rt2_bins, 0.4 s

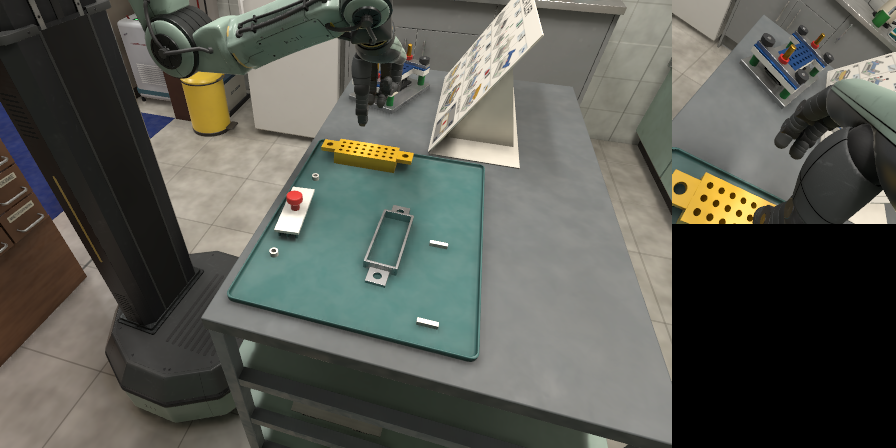R 515 128 996, 0 1 -100, 3 100 1, 64, tips 19 15 149, 31 98 150, 8 98 150, -13 48 80. Camera 704 -603 1370, -24 69 -68, 94 34 1

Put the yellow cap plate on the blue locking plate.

0 133 102 111 129 127 146 110 128 128 128 128 129 128 128 128 128 128 128 128
